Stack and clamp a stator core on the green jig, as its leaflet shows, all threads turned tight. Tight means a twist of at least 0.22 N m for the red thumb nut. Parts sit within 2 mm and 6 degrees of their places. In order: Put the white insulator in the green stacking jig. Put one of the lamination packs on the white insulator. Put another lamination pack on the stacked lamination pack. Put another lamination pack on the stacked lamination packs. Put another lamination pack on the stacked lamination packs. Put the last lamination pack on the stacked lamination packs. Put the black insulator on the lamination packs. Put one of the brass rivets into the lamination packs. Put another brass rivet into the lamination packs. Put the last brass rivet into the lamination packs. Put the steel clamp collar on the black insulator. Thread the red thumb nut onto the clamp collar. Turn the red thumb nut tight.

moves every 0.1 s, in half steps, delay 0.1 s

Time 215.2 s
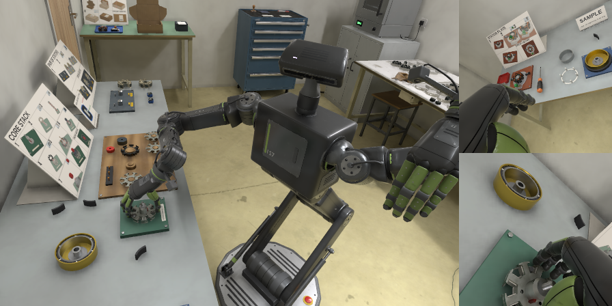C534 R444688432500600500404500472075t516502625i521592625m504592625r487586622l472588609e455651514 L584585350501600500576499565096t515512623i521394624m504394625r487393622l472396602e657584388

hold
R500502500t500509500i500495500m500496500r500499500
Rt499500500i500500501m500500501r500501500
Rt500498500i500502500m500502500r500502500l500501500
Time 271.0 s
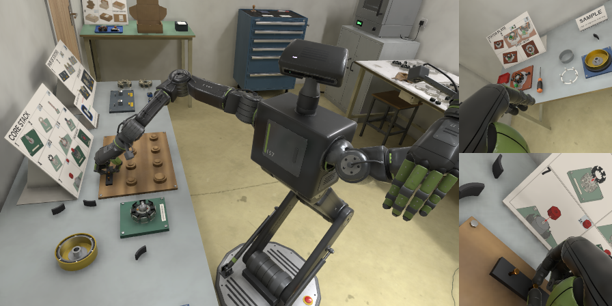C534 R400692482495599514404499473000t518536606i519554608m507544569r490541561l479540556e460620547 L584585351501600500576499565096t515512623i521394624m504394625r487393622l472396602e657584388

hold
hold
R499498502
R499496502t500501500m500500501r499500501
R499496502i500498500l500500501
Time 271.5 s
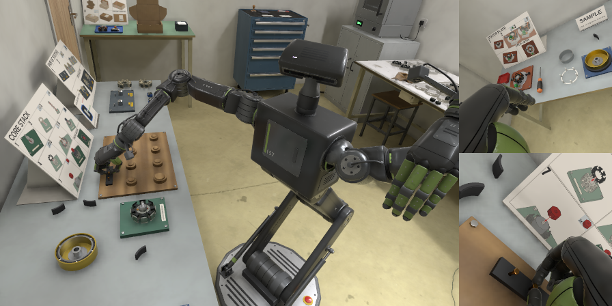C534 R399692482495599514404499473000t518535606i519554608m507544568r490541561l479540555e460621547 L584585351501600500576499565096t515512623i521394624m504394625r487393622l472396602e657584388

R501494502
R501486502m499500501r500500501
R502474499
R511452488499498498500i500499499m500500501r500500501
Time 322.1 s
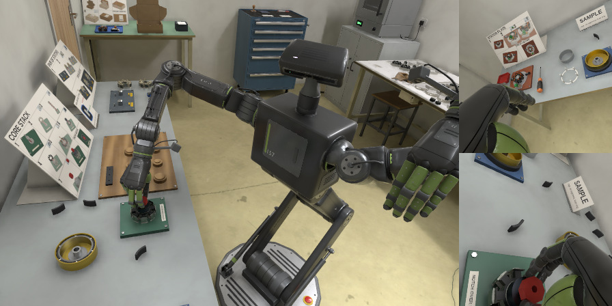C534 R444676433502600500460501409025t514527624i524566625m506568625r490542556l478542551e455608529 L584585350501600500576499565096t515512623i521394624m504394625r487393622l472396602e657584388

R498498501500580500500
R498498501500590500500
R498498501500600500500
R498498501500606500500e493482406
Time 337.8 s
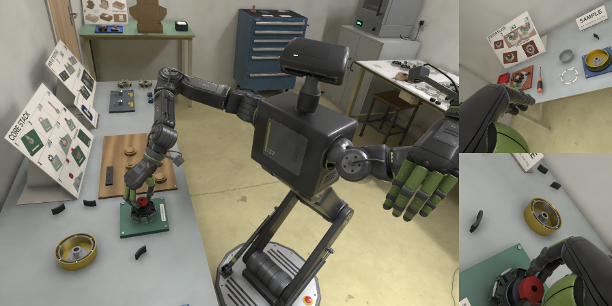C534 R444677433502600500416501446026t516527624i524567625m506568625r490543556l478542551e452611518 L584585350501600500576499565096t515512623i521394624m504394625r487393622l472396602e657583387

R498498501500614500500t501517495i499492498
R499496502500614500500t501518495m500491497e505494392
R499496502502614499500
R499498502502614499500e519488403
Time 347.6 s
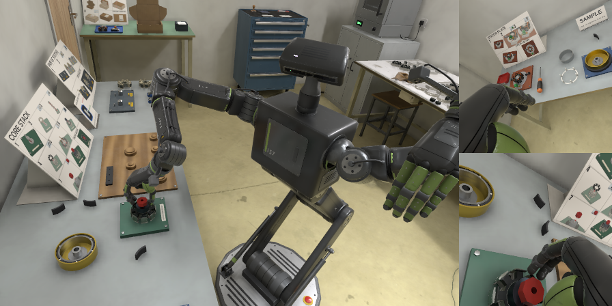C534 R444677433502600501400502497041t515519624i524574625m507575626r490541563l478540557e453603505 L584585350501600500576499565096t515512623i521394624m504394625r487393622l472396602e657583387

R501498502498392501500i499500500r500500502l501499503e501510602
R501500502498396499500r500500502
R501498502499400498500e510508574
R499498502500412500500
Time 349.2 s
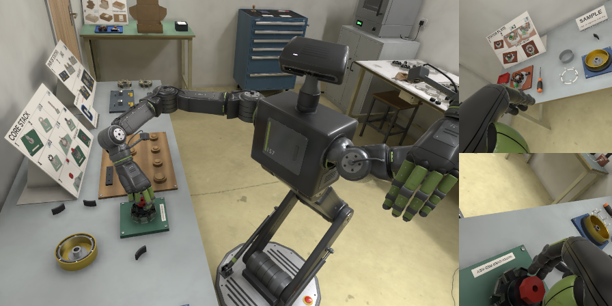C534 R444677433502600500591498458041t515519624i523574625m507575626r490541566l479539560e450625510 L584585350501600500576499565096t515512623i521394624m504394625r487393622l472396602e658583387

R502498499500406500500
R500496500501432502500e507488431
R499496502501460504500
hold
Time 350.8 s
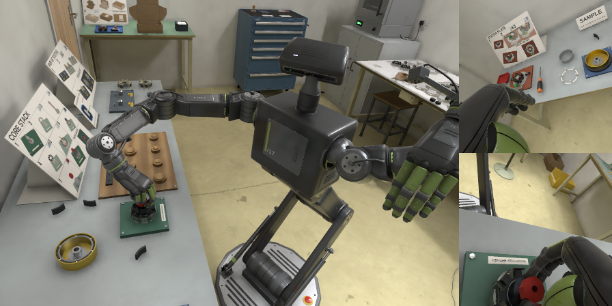C534 R444677433501600501585500448024t514527624i524566625m506567626r490541562l479540556e450624507 L584585350501600500576499565096t515512623i521394624m504394625r487393622l472396602e657583387

R501498502498598501500t504528490i498488496m499484493l500500498
R498498501498598501500r500500497l500500498
R498498501498596501500l500500498e514476573
R498496501498586501500r500501497l500501498
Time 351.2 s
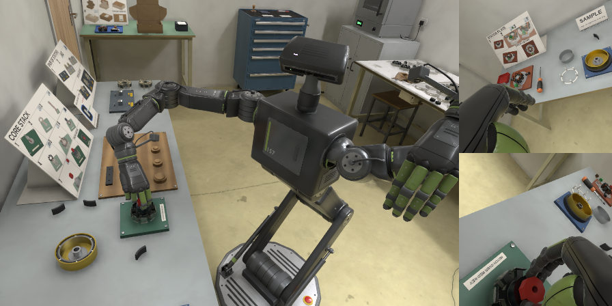C534 R444677433501600501530500405024t514527624i524566625m507567626r490540559l479540554e452621525 L584585350501600500576499565096t515512623i521394624m504394625r487393622l472396602e657583387

R498496501498572501500
R498496501498548501500r499501498l500501498
R498496501500522500500
R498496501500506500500
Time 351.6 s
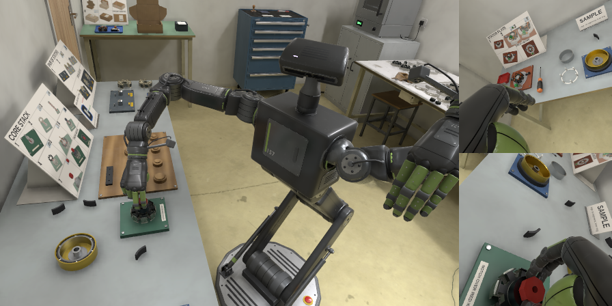C534 R444677433502600500502500400024t513527624i524566625m507567626r490541557l478541552e453618530 L584585350501600500576499565096t515512623i521394624m504394625r487393622l472396602e657583387

Rt507528490r500501499l500501499
hold
R498496501500516500500
R498498501500544500500
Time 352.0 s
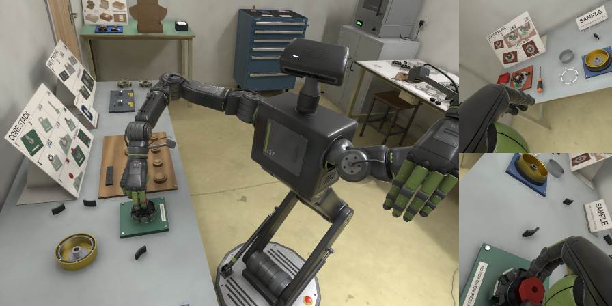C534 R444677433502600500498500400025t514527624i524566625m507567626r490542556l478542551e453617530 L584585350501600500576499565096t515512623i521394624m504394625r487393622l472396602e657583387

R499498502500564500500
R499498502500574500500e499500496
R498498501500578500500
R498498501500582500500
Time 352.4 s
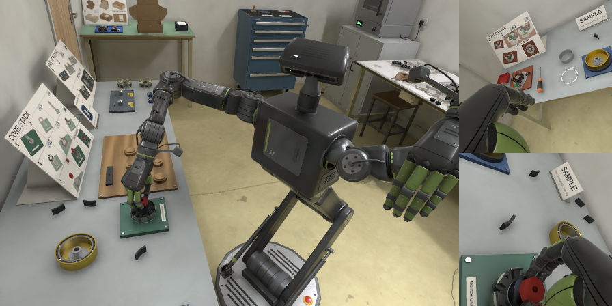C534 R444677433502600500443501418024t512527624i524566625m507568626r490542556l478542551e453617530 L584585350501600500576499565096t515512623i521394624m504394625r487393622l472396602e657583387

R496498501500572500500
R497496503500542500500t509528490r500501500
hold
R500496500500504500500
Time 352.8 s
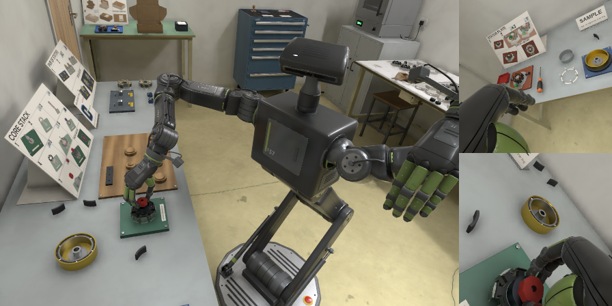C534 R444677433502600500424501435023t512527624i524566625m506565625r490543556l478542551e452617525 L584585350501600500576499565096t515512623i521394624m504394625r487393622l472396602e657583387

hold
Rt511528489i498487496m499487494
hold
hold
R501496498
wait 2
R501496496500524500500
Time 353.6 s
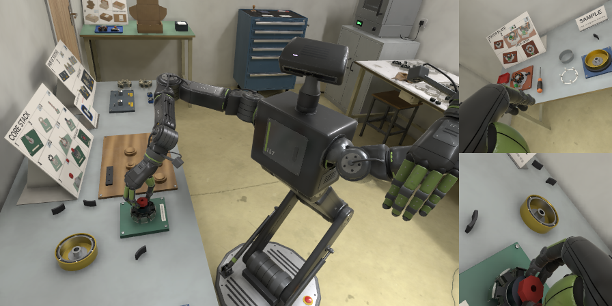C534 R444677433502600500422501437023t512527624i525566625m506565624r490543556l478542551e452616525 L584585351501600500576499565096t515512623i521394624m504394625r487393622l472396602e657583387

R501496496500550500500e493490456
R501496498500562500500t513529489i497487496m500487495
R501496498501560502500
R499494498501540502500
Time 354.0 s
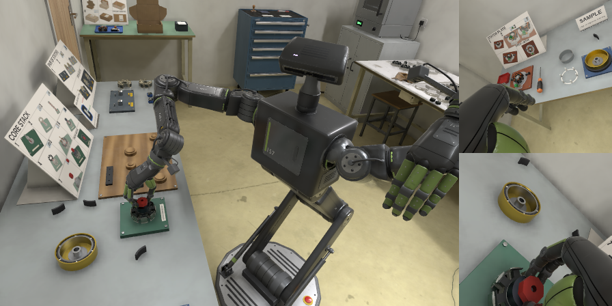C534 R444677433501600500405501470023t511527624i524565625m507565625r490543556l478542551e451615515 L584585350501600500576499565096t515512623i521394624m504394625r487393622l472396602e657583387

hold
hold
R499496496500520500500t515529489
R501496496500538500500e500492458
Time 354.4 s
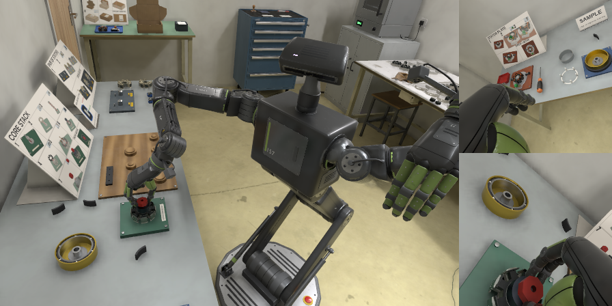C534 R444677433501600500402501480023t511527624i524565625m507565625r490543556l478542551e450616512 L584585351501600500576499565096t515512623i521394624m504394625r487393622l472396602e657583387

R501496496500548500500
R499496496500546500500t516529489i497487496
R499496496500530500500
hold
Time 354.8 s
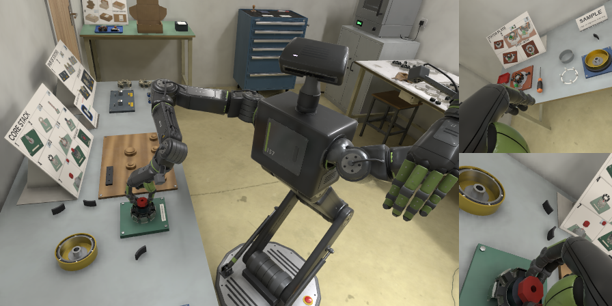C534 R444677433501600501400501509023t511527624i524565625m507565625r490543556l478542551e451615504 L584585350501600500576499565096t515512623i521394624m504394625r487393622l472396602e657583387

Rt517530488
hold
hold
R499496496498538501500t518530488
R499496496498566501500e508492441
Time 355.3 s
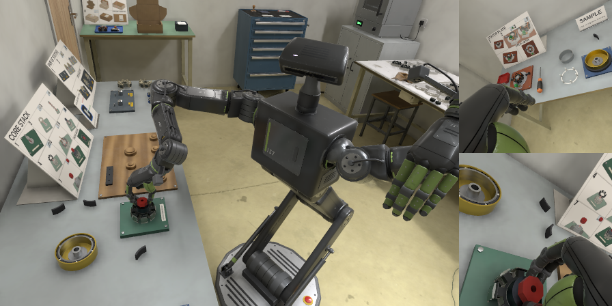C534 R444677433501600500401501512023t511527624i523566625m507565625r490543556l478542551e451616502 L584585351501600500576499565096t515512623i521394624m504394625r487393622l472396602e657583387

R499496496500550500500
hold
hold
hold
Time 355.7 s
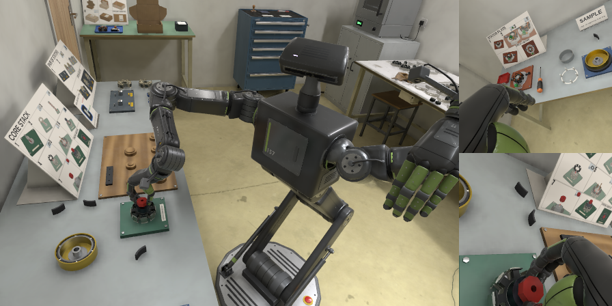C534 R444677433501600501408501539023t511527624i523566625m507565625r490543556l478542551e451614496 L584585350501600500576499565096t515512623i521394624m504394625r487393622l472396602e657583387

R499496496500530500500e508480471
R499496496500554500500e515460454
R497496497498542501500
R497496497498518501500
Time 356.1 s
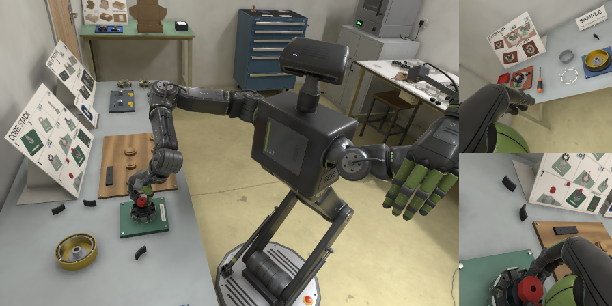C534 R444677433501600500419501559023t511527624i523566625m507566625r490543556l478542551e453610491 L584585350501600500576499565096t515512623i521394624m504394625r487393622l472396602e657583387

R498496499
hold
Rt513523493i498489497m499489496
R498496499500502500500t505508499i499496499m499496499
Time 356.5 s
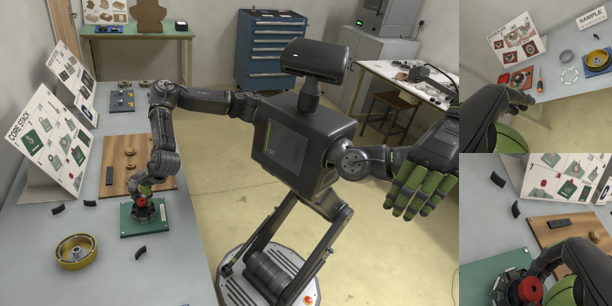C534 R444677433501600500420501560023t510527624i524566625m507566625r490543556l478542551e453610490 L584585350501600500576499565096t515512623i521394624m504394625r487393622l472396602e657583387

R498496499500498500500t500499500i500501500m500501500
Rt501497500i500503500m500503500
Rt502495500i500505500m501505500
Rt504483500i500518500m500516499r500498503l501498502
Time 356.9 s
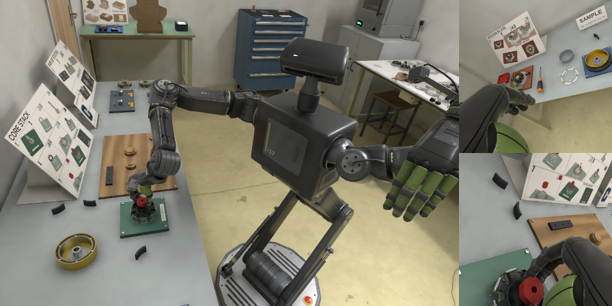C534 R444677433501600500419501559032t510523624i524570625m507571626r490543556l478542551e453610490 L584585350501600500576499565096t515512623i521394624m504394625r487393622l472396602e657583387

R501496502t505475500i500523501m500525499r500497504l500499503
R501476504t504481500i500518500m499519499r500498506l501498506e508468498
R502450508t502491500m499509500l500499504e512442507
R517420522e516426520
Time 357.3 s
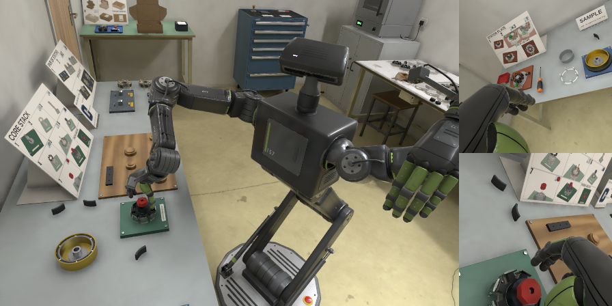C534 R444669433501600500419501559074t514502624i524591625m506592625r490540562l478540556e455603491 L584585350501600500576499565096t515512623i521394624m504394625r487393622l472396602e657583387

R535406542r500500502l500500502e522414537
R556412569t501501500r500500502e526414559
R573428589r500500502e530420572
R572450587r500500502l500500502e527440569
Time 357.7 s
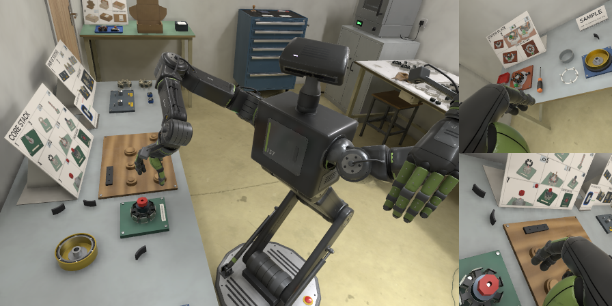C534 R455654446500600500419500559073t515503624i524591625m506591625r490540564l478540558e460585502 L584585350501600500576499565096t515512623i521394624m504394625r487393622l472396602e657583387

R559466572r500500502e529450554
R537484547e520468534
R520494523e509486516
R507500508
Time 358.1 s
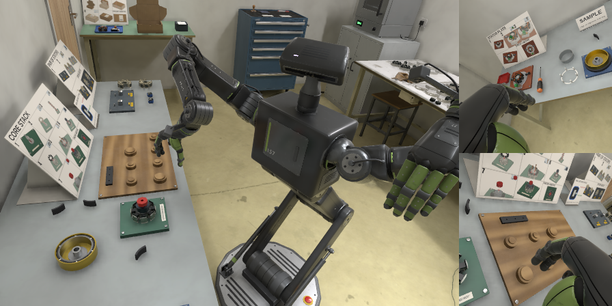C534 R464649457500600500419500559073t515503624i524591625m506591625r490540566l478540560e464578511 L585585350501600500576499565096t515512623i521394624m504394625r487393622l472396602e657583387

hold
hold
R499500502
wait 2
R499500502
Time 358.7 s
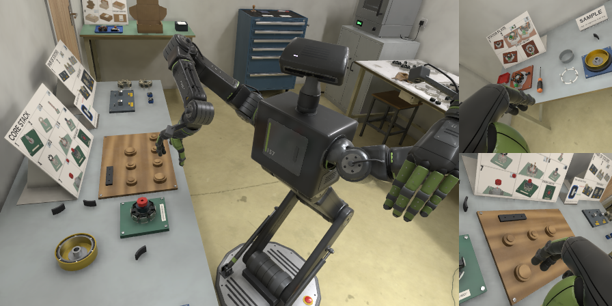C534 R464649457501600501420500559073t515503624i524591625m506591625r490540566l478540560e464578511 L584585350501600500576499565096t515512623i521394624m504394625r487393622l472396602e657583387

R497502503
hold
R499500502
hold
hold
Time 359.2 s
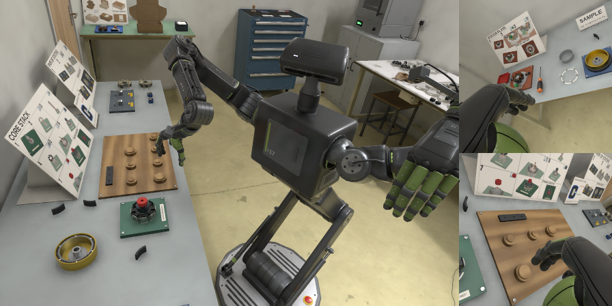C534 R464649457501600501420500559073t515503624i524591625m506591625r490540566l478540560e464579511 L584585350501600500576499565096t515512623i521394624m504394625r487393622l472396602e657583387

hold
hold
hold
hold
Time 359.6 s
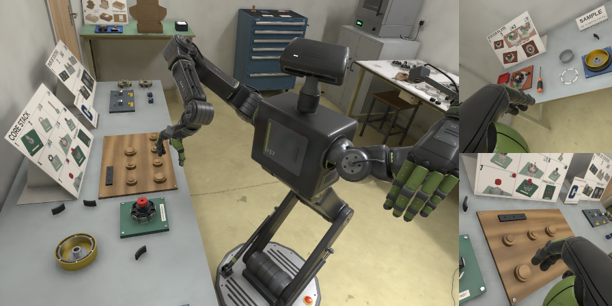C534 R464649457501600501420500559073t515503624i524591625m506591625r490540566l478540560e464579511 L584585350501600500576499565096t515512623i521394624m504394625r487393622l472396602e657583387

hold
hold
hold
hold
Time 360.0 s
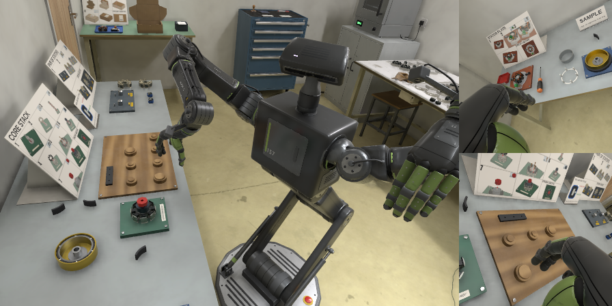C534 R464649457501600501420500559073t515503624i524591625m506591625r490540566l478540560e464579511 L584585350501600500576499565096t515512623i521394624m504394625r487393622l472396602e657583387

done
